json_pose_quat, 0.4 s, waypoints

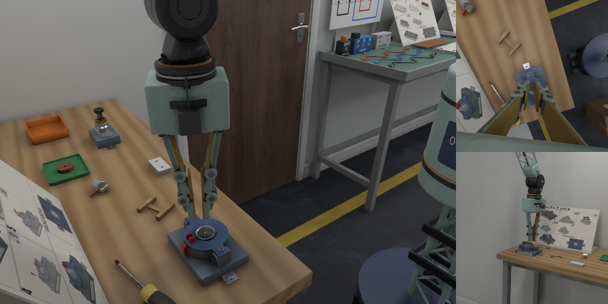R 822 -140 98, -1 0 -100, -89 45 1, 14. Base. Camera 1042 317 487, -47 -74 -49, -84 54 -2
{"arm": {"position": [0.822, -0.140, 0.098], "rotation": [0.001, 0.523, -0.852, -0.003], "gripper": 0.014}, "base": [0.000, 0.000, 0.000]}

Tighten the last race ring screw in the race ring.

{"arm": {"position": [0.821, -0.152, 0.098], "rotation": [0.001, 0.760, -0.650, 0.001]}}
